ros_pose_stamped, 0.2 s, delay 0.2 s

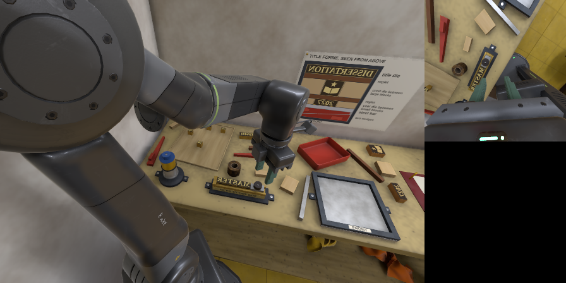R 127 -319 177, 0 0 -100, -99 13 0, 40. Camera -97 -39 604, 65 -34 -68, -46 -89 0
pose: {position: {x: 0.1274, y: -0.3188, z: 0.1772}, orientation: {x: -0.660, y: 0.752, z: 0.000, w: 0.000}}
gripper: {position: 0.0401}

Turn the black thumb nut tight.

finished: true
